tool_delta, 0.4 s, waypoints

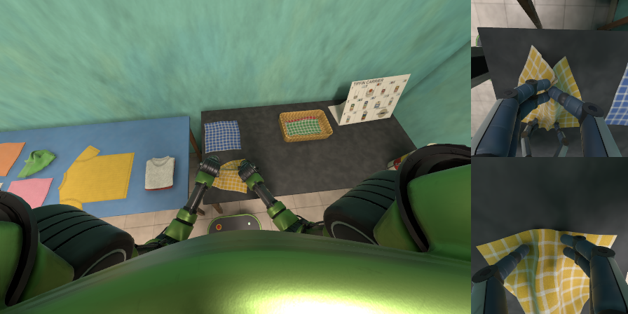R 59 945 328, 0 100 -2, 3 -2 -100, 51, tips 0 -41 145, 12 25 147, -12 29 147. L -114 869 323, 0 100 -1, -4 1 100, 0, tips 0 7 142, 12 -7 144, -12 -5 144. Base. Camera 962, 0 90 43, 100 0 0

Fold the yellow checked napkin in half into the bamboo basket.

R501499504500500500470t500522497i500492497m500489497 L500501501500500500500t500496498i500504498m500503498 B500500500
